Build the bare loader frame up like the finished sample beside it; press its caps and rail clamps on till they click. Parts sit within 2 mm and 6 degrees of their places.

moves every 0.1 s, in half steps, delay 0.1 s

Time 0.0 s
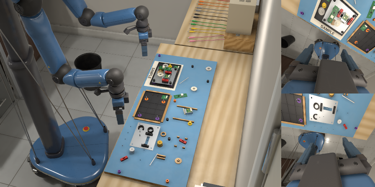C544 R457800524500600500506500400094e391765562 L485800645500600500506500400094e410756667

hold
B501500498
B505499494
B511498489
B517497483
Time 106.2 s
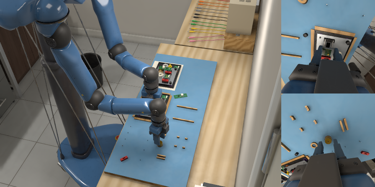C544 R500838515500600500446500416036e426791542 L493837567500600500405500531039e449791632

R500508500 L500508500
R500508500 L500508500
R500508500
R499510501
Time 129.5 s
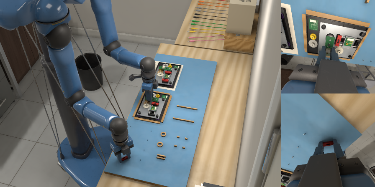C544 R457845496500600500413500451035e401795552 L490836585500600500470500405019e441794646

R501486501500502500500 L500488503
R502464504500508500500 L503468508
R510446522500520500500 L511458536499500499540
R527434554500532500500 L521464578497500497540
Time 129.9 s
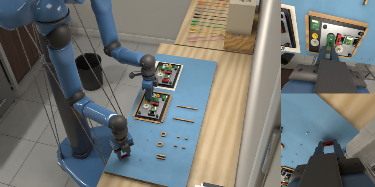C544 R458839497500600500411500455035e401795552 L491831587500600500469500405019e441794646

R543444584500538500500 L530478607497500497540
R553470606500538500500 L534490621500500497537
R558490616501536499500 L534498624
R560500616501534499500 L534502621
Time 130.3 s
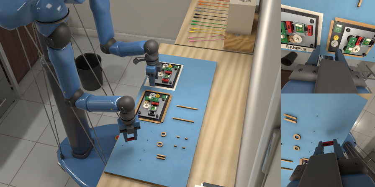C544 R468830516500600499402499482035e401795552 L497827611502600498470498405058e435795654

R563502615503534500500 L529502603
R562502617503534500500 L521500575504500498500
R560502616501534499500 L514500545
R559506611501530499500 L507500519
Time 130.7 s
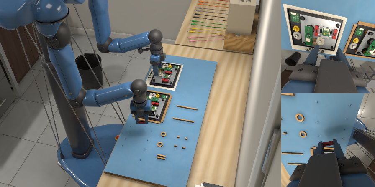C544 R481830542499600499400499508035e405795551 L503827630502600499469499405060e430795656

R548510594503526500500
R533518565503526500500 L500500500
R519520536501520499500
R508514515501510499500
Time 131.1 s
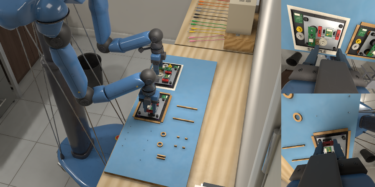C544 R490833560499600499404499529035e414794553 L503827632502600499469500405060e430795656

R503508503
R500506500
R500504500
R500502500
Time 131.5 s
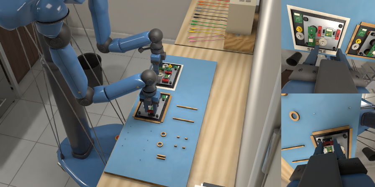C544 R491835561500600500405500530035e413794553 L503827632502600499469500405060e430795656

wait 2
R501500499
R503502497
R503502497507498495500
R501502499519498493500
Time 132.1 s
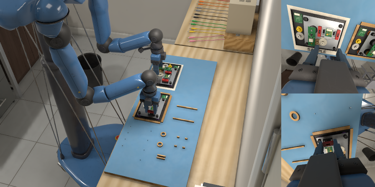C544 R491835560500600501405500530035e413794553 L503827632502600499469500405060e430795656

R499502499522500493500
R499504499517502493500
R500504500508500497500
R500504506
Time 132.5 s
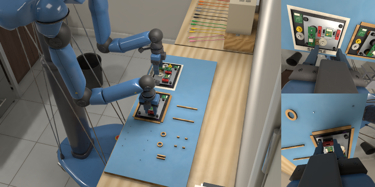C544 R491836560505599514405501530035e410795552 L503827632502600499469500405060e430795656

R502504507499500501500
R502504504493500502500
R500504503486500504500
R500504500478500507500
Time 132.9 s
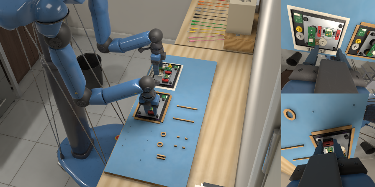C544 R491837560504599512405500530035e411795552 L503827632502600499469500405060e430795656

R500502500481500507500
R500500500
hold
hold
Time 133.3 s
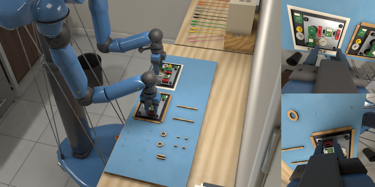C544 R491837560500600500405500530035e413794553 L503827632502600499469500405060e430795656

R499506499
R500510500
R500514500
R500518500
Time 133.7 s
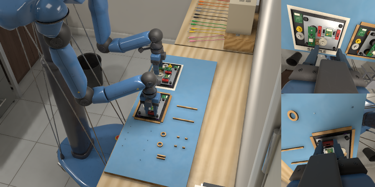C544 R491838560501600500405501530035e413794553 L503827632502600499469500405060e430795656

R499524499
R499528499
hold
hold
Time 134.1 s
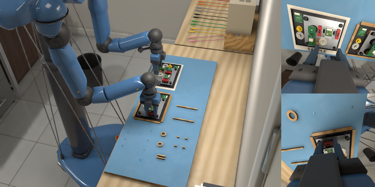C544 R491839560501600500405501530035e413794553 L503827632503600499469500405060e430795656

R499512499
R499502499500500503510
R499500499499500501506
hold
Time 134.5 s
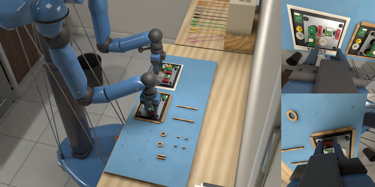C544 R491838560500600500405500530035e413795553 L503827632502600499470500405060e430795656

R500500500500500500500
R500498500
R500486500500494500500
R500472500500484500519
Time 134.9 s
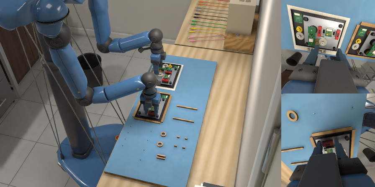C544 R491838560500600500405500530041e413794553 L503827632502600499469500405060e430795656

R500466494500462500500
R496468486500442500500
R493472478500430500500
R491476468500426500500
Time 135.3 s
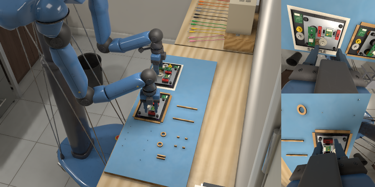C544 R491831558501600500400501496045e414794553 L503827632502600499469500405060e430795656

R489482455500426500500
R485486444499424499500
R484492437497424497500
R483496432497426497500
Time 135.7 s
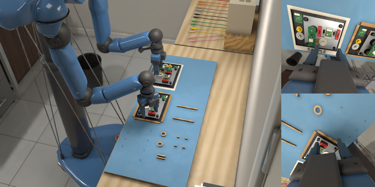C544 R488827547502600500419501442060e411795551 L503827632502600499469500405060e430795656

R485498436497428500500
R485500444497432500500
R489502458497446500500
R493500472499464501500
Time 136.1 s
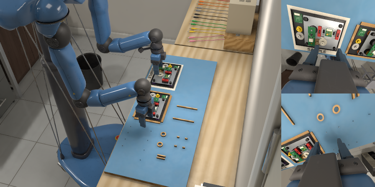C544 R485827535502600500454501411060e410795550 L503827632502600499469500405060e430795656

R496500486499482501500
hold
R500500500
hold
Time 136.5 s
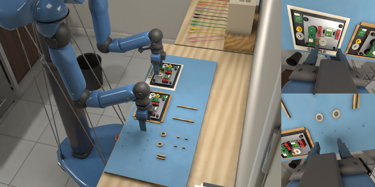C544 R484827531502600500470501405060e410795550 L503827632502600499469500405060e430795656

hold
hold
hold
hold
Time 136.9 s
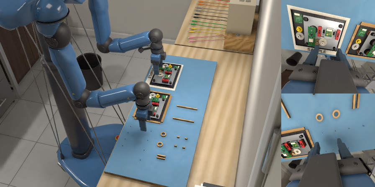C544 R484827531502600500470500405060e410795550 L503827632502600499469500405060e430795656

hold
hold
hold
hold
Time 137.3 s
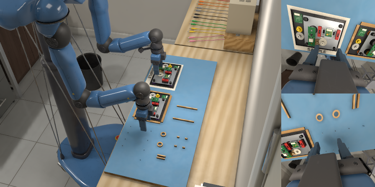C544 R484827531502600500470500405060e410795550 L503827632502600499469500405060e430795656

done
